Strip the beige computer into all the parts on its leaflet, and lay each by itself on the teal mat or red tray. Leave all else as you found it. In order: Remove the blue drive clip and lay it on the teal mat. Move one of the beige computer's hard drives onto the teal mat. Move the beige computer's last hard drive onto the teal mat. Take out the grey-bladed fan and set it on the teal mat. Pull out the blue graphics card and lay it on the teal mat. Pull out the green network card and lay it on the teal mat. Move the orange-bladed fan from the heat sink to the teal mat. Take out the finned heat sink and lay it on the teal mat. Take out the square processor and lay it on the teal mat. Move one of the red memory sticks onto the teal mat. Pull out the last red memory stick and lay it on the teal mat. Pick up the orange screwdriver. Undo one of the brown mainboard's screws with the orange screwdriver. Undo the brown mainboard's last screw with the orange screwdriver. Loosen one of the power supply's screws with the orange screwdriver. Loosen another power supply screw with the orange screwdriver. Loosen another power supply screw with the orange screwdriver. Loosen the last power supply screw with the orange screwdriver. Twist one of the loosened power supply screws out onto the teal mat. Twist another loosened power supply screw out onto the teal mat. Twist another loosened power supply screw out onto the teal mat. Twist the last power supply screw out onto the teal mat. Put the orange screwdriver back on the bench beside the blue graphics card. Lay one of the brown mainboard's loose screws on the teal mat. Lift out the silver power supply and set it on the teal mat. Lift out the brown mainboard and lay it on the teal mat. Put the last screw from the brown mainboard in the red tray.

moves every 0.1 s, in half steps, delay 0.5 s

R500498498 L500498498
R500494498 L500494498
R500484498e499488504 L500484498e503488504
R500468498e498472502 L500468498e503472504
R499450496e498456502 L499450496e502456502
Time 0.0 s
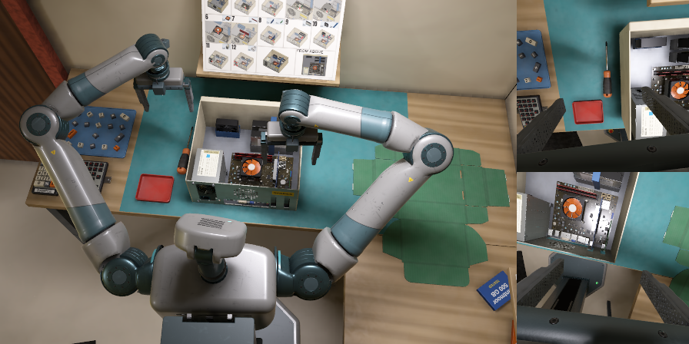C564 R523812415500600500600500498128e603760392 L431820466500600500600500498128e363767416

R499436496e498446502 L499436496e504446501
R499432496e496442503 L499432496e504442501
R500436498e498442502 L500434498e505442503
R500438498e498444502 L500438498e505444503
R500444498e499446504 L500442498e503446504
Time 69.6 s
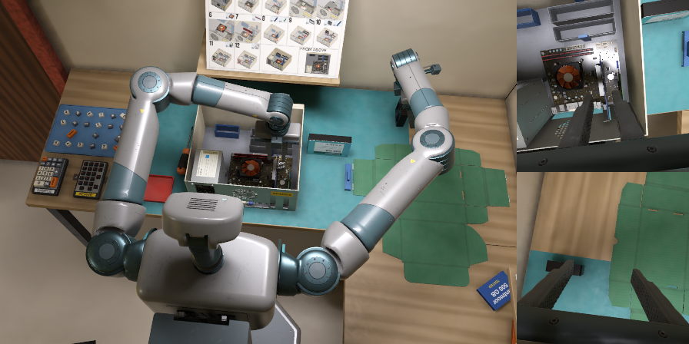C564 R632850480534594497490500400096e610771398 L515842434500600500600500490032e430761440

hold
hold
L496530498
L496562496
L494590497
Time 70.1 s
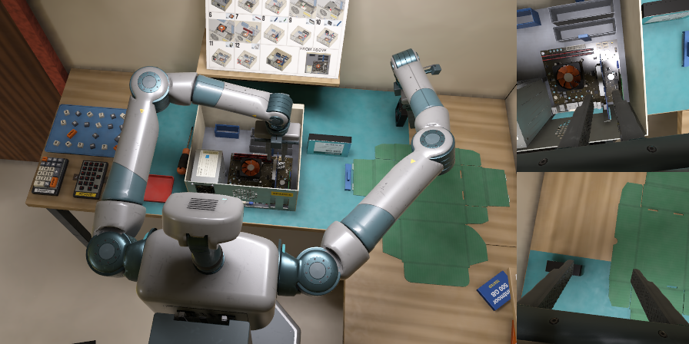C564 R632850480534594497490500400096e610771398 L514842434500600500600500490032e430761440

L494596497502502500500
L496586496
L496570496
L498558496
L498552498e508532501
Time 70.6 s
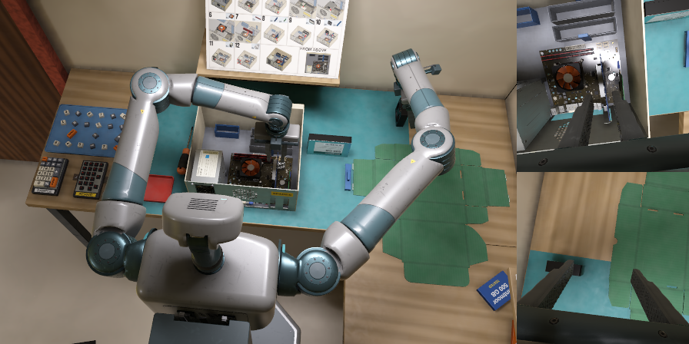C564 R632850480534594497490500400096e610771398 L514846434500600500600500491032e430764440

L498550496e508532501
L498548498e508530499
Re493506509 L498534498
hold
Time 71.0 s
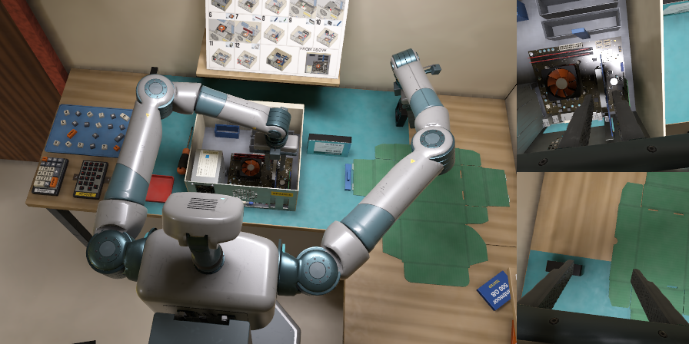C564 R632851480534594497490500400096e610771398 L514860434500600500599500490032e431772441

hold
hold
hold
hold
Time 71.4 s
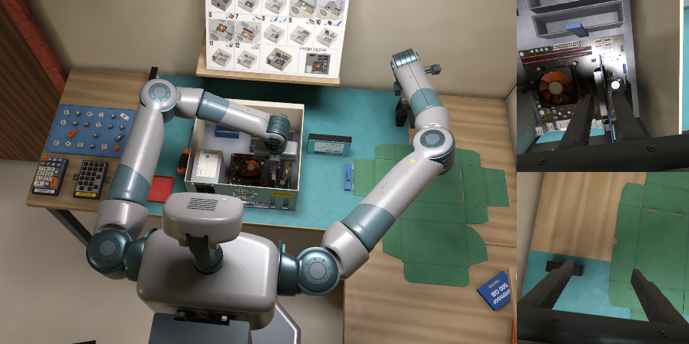C564 R632850480534594497490500400096e610771398 L514868433500600500599500490032e432777441

L498498498500500500468
hold
hold
hold
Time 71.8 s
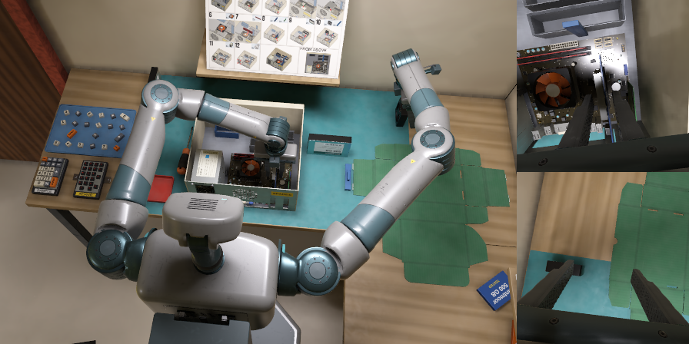C564 R632850480534594497490500400096e610771398 L514871433500600500599500490032e433778441

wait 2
L498486498
L498472498
L498448498
L498422500500496498500
L498400500500484496500
L500380504497468492500
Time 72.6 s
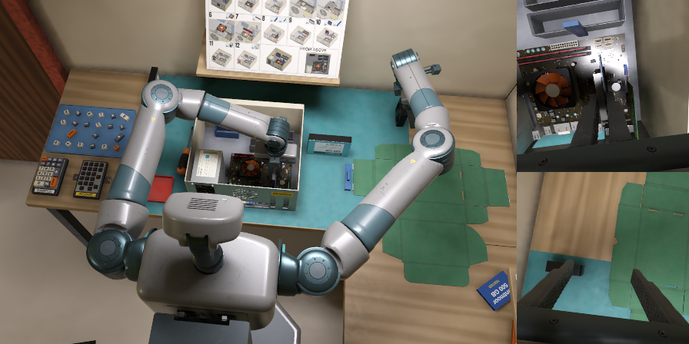C564 R632850480534594497490500400096e610771398 L514871434500600500599500490013e433778441

L498364504497450488500
L492362503494436484500
L466370501492426483500
L436384502490422481500
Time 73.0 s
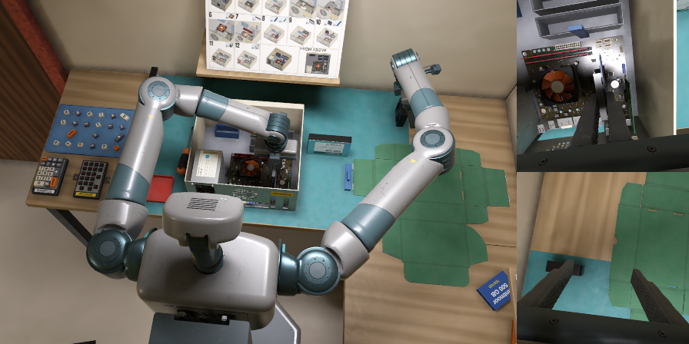C564 R632850480534594497490500400096e610771398 L514863434501600500600500491013e432774441

L404404507486420481500
L383420513484420479500e337468482
L372438523482418480500e327480473
L364452531480418482500
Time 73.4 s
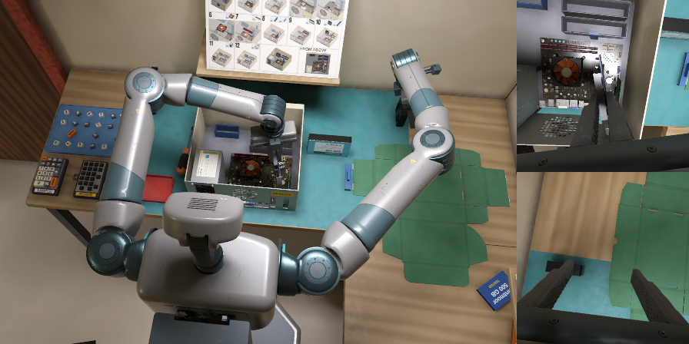C564 R632851480534594497490500400096e610771398 L514843435507600500598493518013e426763440

L363466539476418482500
L362476548474418482500
L365486555472420483500
L365496561470420483500e355538440
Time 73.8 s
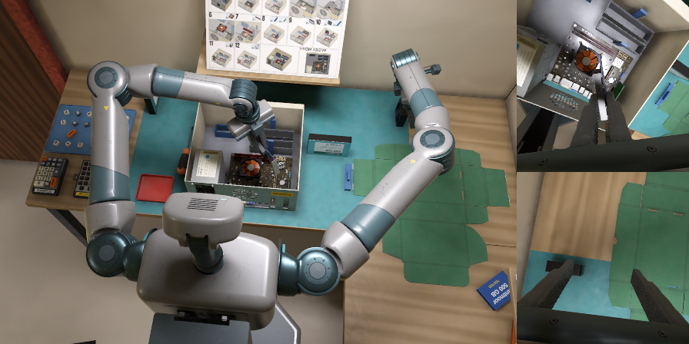C564 R632850480534594497490500400096e610771398 L499828436518598498580486558013e406755439

L370506567468422483500e369542438
L372512573466422483500e386544439
L377520576464422483500
L381526582464422483500
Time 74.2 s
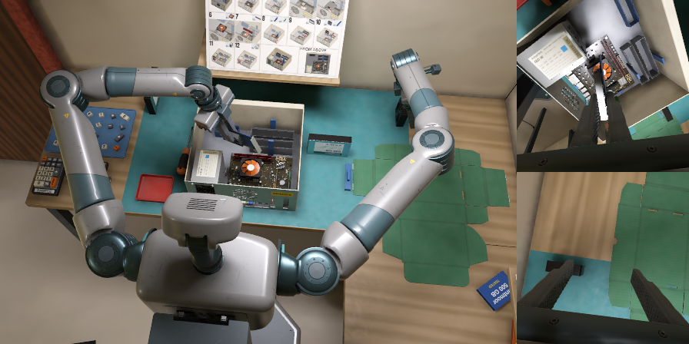C564 R632850480534594497490500400096e610771398 L478822443529596497545489589013e378755432

L386534585462424484500
L392540589460426484500
L396546592456428484500
L403554594454428484500e485544493
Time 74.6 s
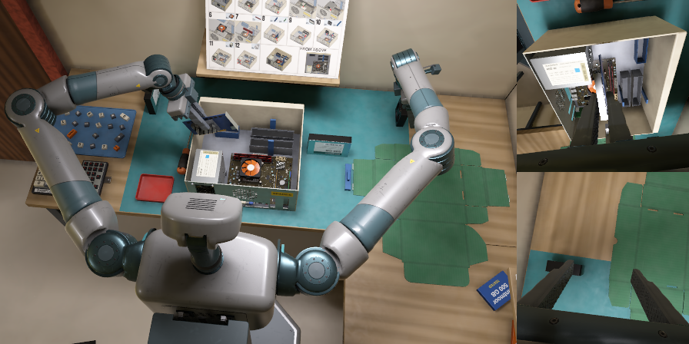C564 R632850480534594497490500400096e610771398 L458823454540591495503504600013e355761423

L409562595452428485500
L415570595450430485500
L422580590450432485500
L435590581448434487500
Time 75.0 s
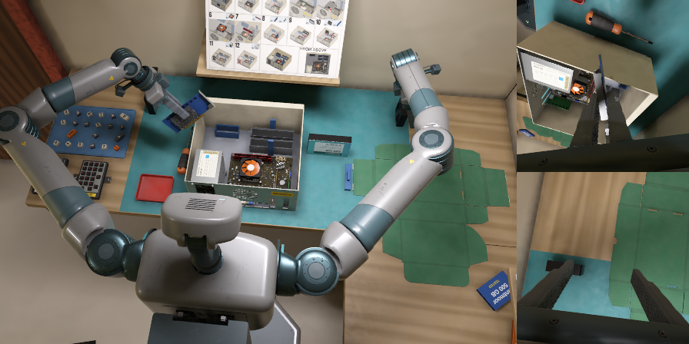C564 R632850480534594497490500400096e610771398 L440829468551586494464527589013e343769415

L456606561447436487500
L475620537448442487500
L490634517461456490500
L496636504477474494500
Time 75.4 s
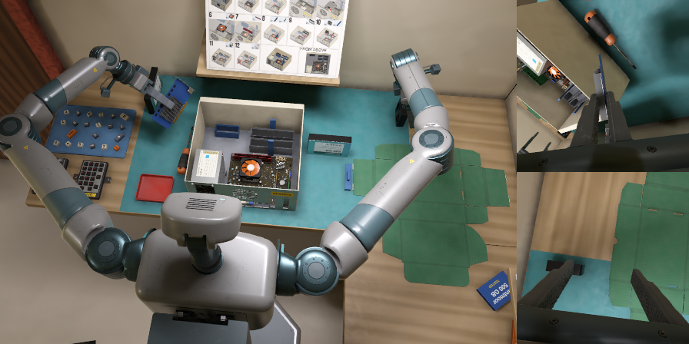C564 R632850480534594497490500400096e610771398 L426839483560579493438552559013e341777414

L498618500e532564515
L502592498496494500500
L500564498
L502544498
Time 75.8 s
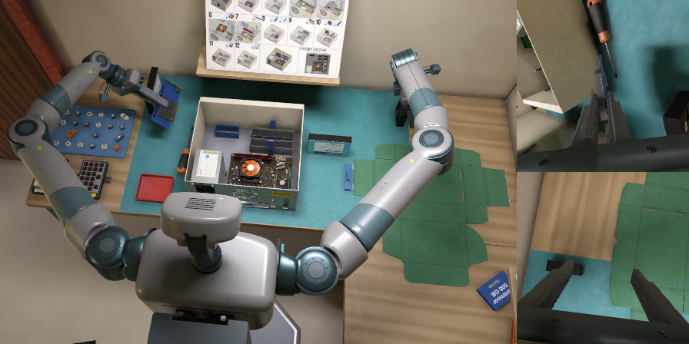C564 R632850480534594497490500400096e610771398 L419856493569572493430569518013e345787418

L500526496500500500500
hold
hold
hold
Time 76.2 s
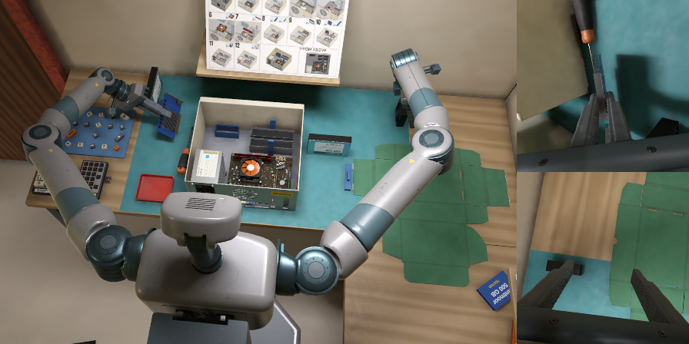C564 R632850480534594497490500400096e611771398 L419875494570571493430571507013e349798420

hold
hold
L494500499500500500511
L488502499500500500521
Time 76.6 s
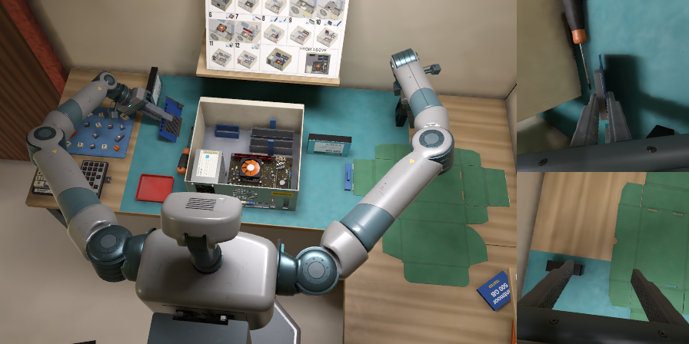C564 R632850480534594497490500400096e611771398 L419879494571571493430571507013e351801420

L482502500
L482500500502500500511
L480500500
L480500500
L476502500
L472506501
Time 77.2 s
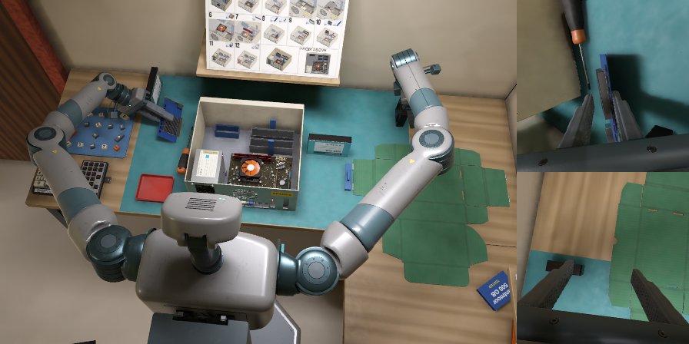C564 R632850480534594497490500400096e610771398 L418880494571570493430571507034e351802420

L470510499
L470512501
L470512499
L470512499
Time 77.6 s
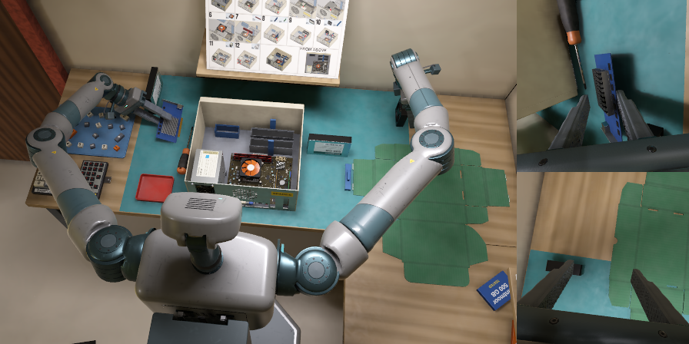C564 R632850480534594497490500400096e610771398 L415880494571570493430571507045e350802420

L478508498
hold
L496500498
hold
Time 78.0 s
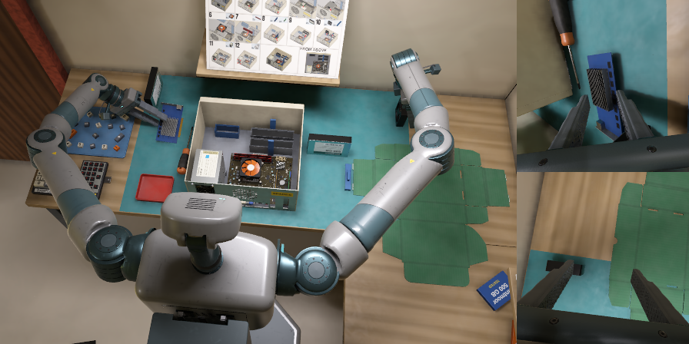C564 R632850480534594497490500400096e611771398 L410882494571570494430571507045e350803419

hold
hold
hold
hold
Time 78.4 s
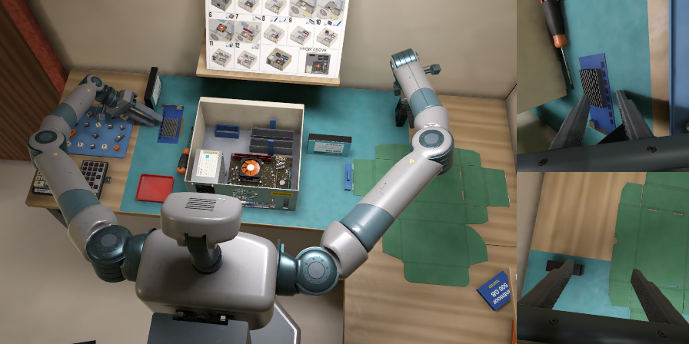C564 R632850480534594497490500400096e611771398 L407883495571570493430571507045e350805419

L502496498
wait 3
L496468498506506501500
L496438496513514505500
L503408490527528507500
L518394478537542510500
L541390464548552513500e464426481
L561394450552558515469e468422481
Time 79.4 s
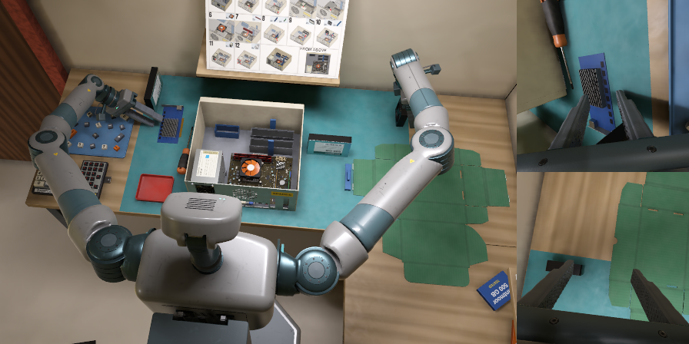C564 R632850480534594497490500400096e610771398 L407883495571570493430571507045e351805419

L578404438552562515500
L590412431550566513500
L597422426548568513500
L603430424548570515500
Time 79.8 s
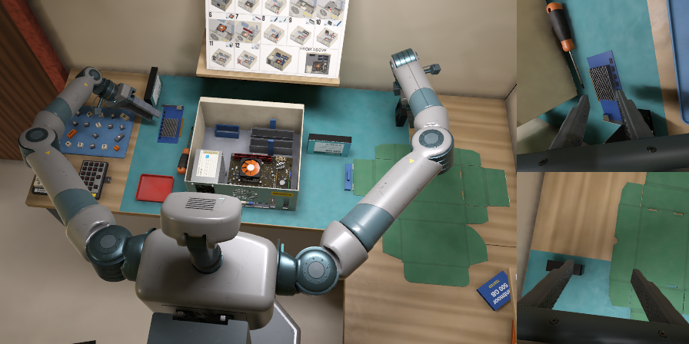C564 R632850480534594497490500400096e610771398 L407872494568573493430567524045e346797418

L607438423546570516500
L611446423544572516500
L613454423542572514500e548458538
L615462423540574514500
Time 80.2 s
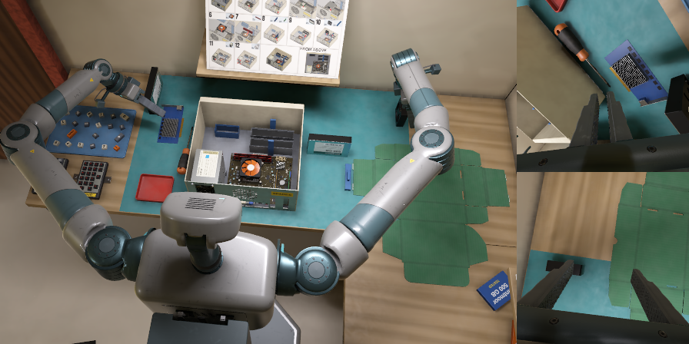C564 R632850480534594497490500400096e610770398 L418857486559581494439549562014e341786414

L617468422536574517500
L619476422534576517500
L621484424532576517500
L623492424532578517500e613470563
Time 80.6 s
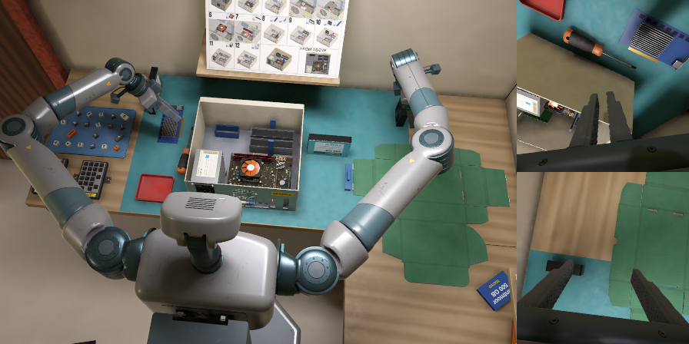C564 R632850480534594497490500400096e610770398 L434847474549587495465524590014e343778416

L623498426530578517500e625468562
L624504428528578517500e641472561
L624510430524580518500e650478556
L624516432522580518500e657482549
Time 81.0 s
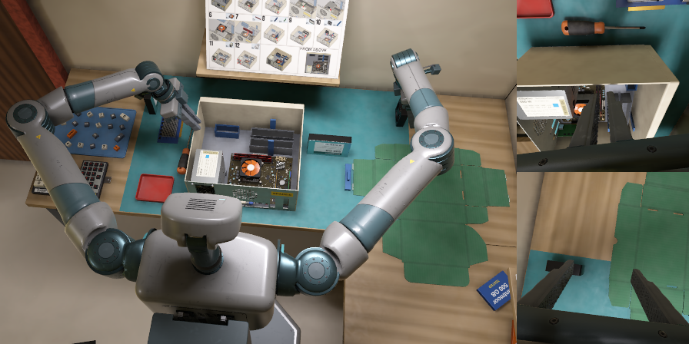C564 R632850480534594497490500400096e610771398 L453842463539592496503503600014e353772423

L626518434520580516500
L624518434518580516500
L624514434516582519500
L624510434514582519500
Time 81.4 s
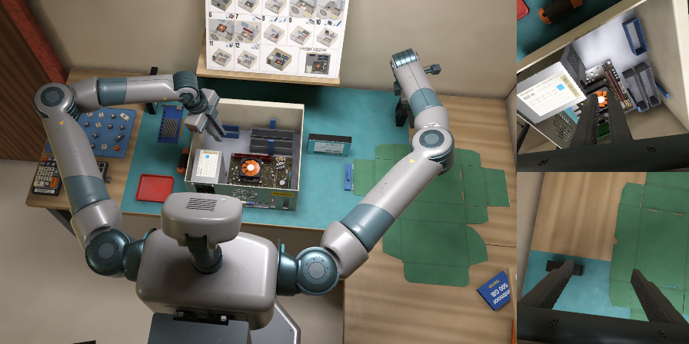C564 R632850480534594497490500400096e610771398 L473841451529596498545489589014e371766433

L626500434512582519500
L622492434508580517500
L610484437506572516500e658488477
L591480443503560514500e632488473
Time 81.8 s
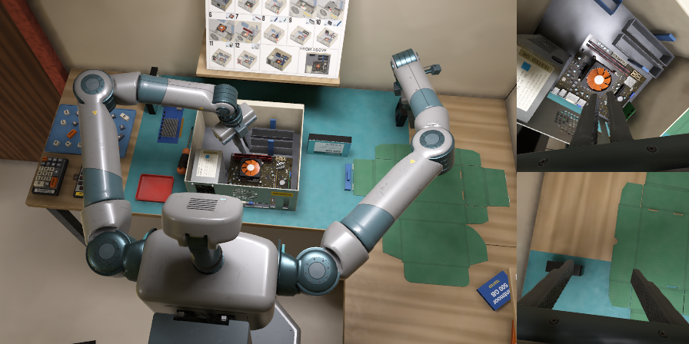C564 R632851480534594497490500400096e610771398 L493844441518598498579487559014e397764440

L560482460503540508500
hold
hold
hold
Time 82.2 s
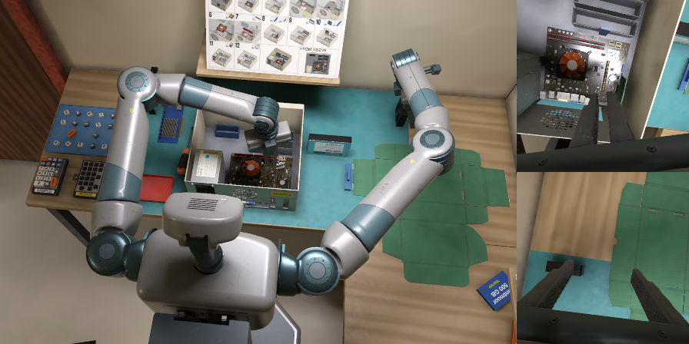C564 R632851480534594497490500400096e610771398 L513845431506600499598494518014e425763440

hold
hold
L500528498
L500560498
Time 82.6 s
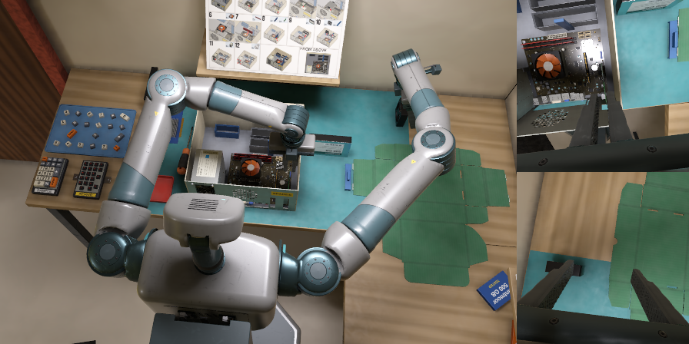C564 R632850480534594497490500400096e610771398 L525843424500600500600500491014e442761437

L498594498
L496610498502500500500
L496606498
L496590498
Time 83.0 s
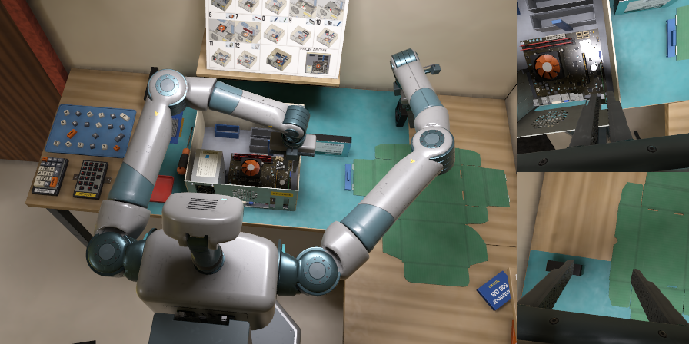C564 R632850480534594497490500400096e610771398 L525842424500600500600500490014e442761437

L498570498
L498558498500500500500
L498552496
L498546498
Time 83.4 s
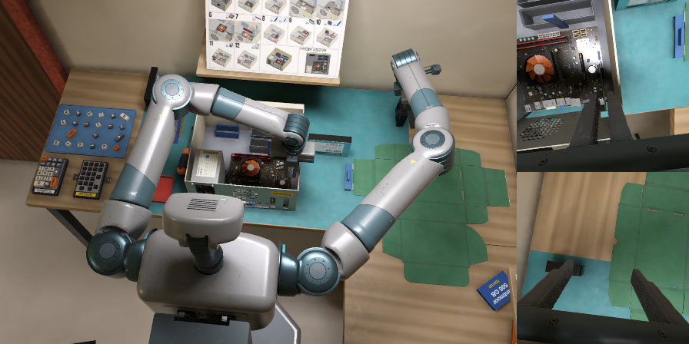C564 R632850480534594497490500400096e610771398 L526854424500600500600500490014e443768438

L498532498
L498518498
hold
hold
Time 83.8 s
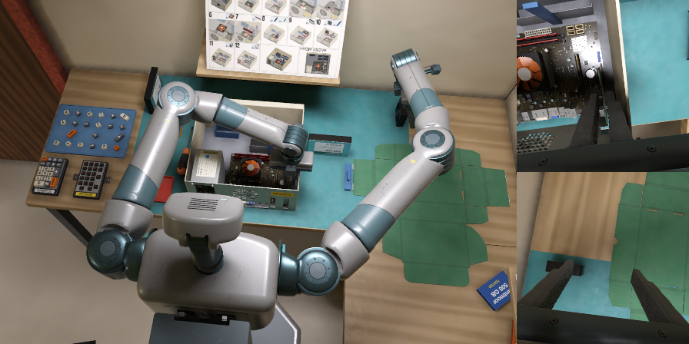C564 R632850480534594497490500400096e610771398 L525868424500600500600500490014e445776438

hold
hold
hold
hold
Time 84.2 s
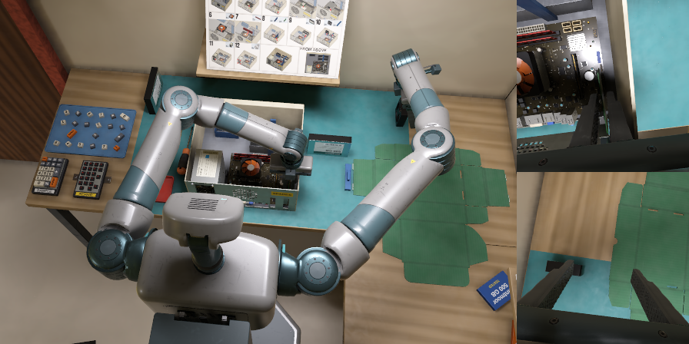C564 R632850480534594497490500400096e610771398 L525874424500600500600500490014e446781438

L496498498
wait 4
L498498498500500500486
hold
hold
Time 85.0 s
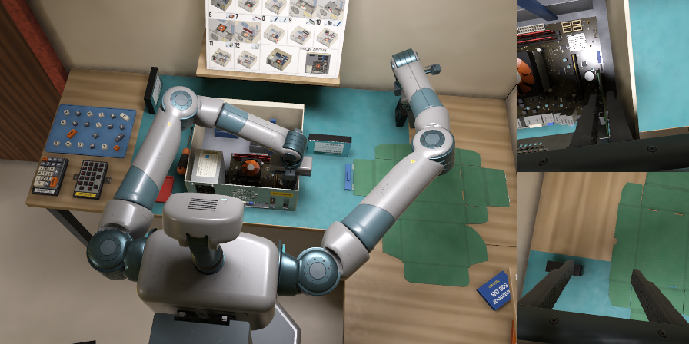C564 R632850480534594497490500400096e610771398 L525874424500600500600500490014e445781438

hold
hold
hold
L498486498
L496472498
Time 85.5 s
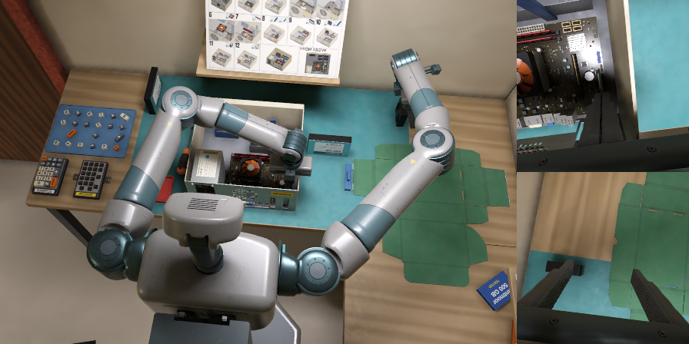C564 R632850480534594497490500400096e610771398 L525874424500600500600500490000e445781438

L494448501
L494432501
L492424503e492450499
L490422505
L477420508500494498500
L461420510500486496500
L437412516499464492500
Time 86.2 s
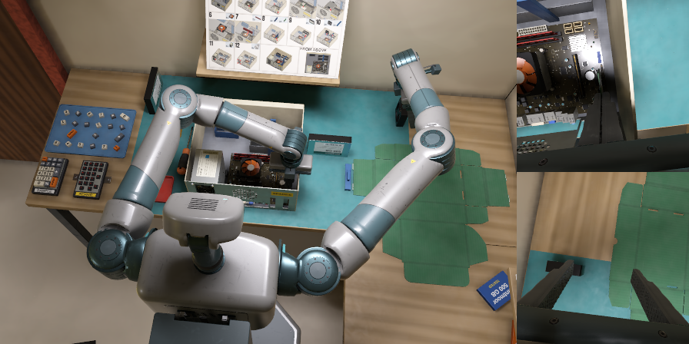C564 R632850480534594497490500400096e610771398 L525871424500600500600500490000e445779439

L416406522497444486500
L398406526494428482500
L386412527490420481500
L380420530488416481500
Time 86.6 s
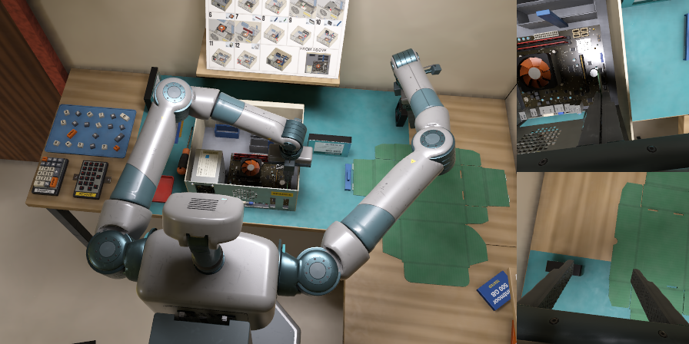C564 R632850480534594497490500400096e610771398 L524859425500600500600500491000e442770439

L374430530484414481500e321472481
L368440531482416482500e316480470
L364450531480416480500
L360460532478418480500
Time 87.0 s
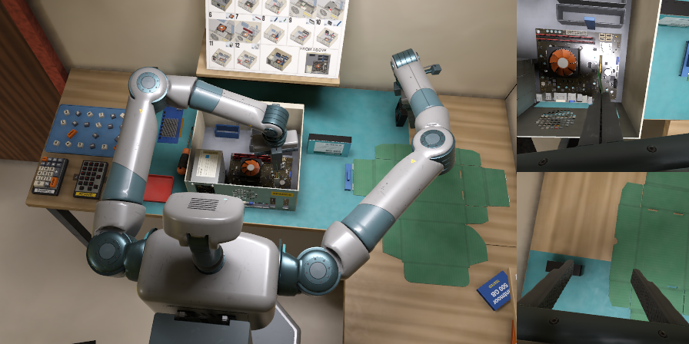C564 R632850480534594497490500400096e610771398 L513845429506600500599494516000e425762440

L359470534476418482500
L359482534474418482500
L359494534472418483500e338536421
L356504532468420483500e345542413
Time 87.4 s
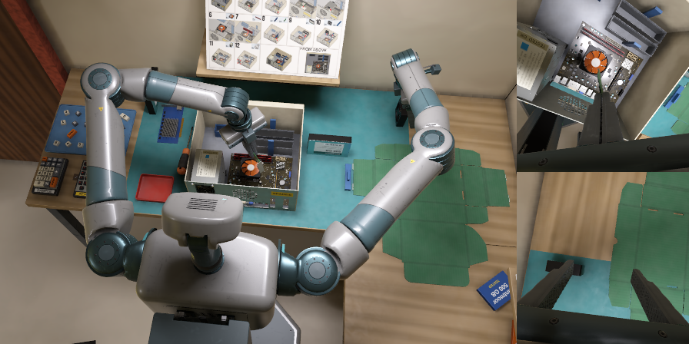C564 R632851480534594497490500400096e610771398 L494834434518598499580487559000e397756438

L356512532466420483500e356548407
L358522532464422483500e368554404
L360532532462422484500e386552405
L364542531460424484500
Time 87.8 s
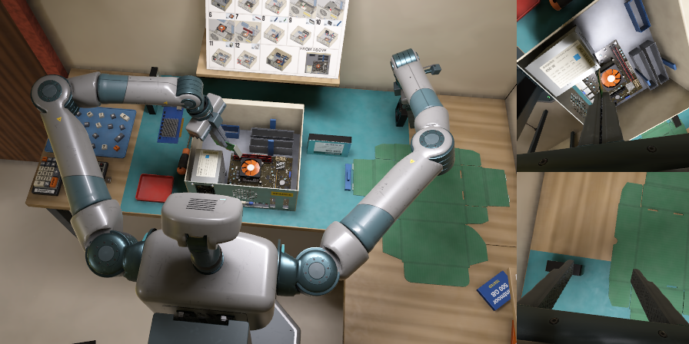C564 R632850480534594497490500400096e610771398 L472828440529596497544489589000e368758429

L368550531458424484500
L372560530456426484500
L378572528454428484500
L386584525452428485500
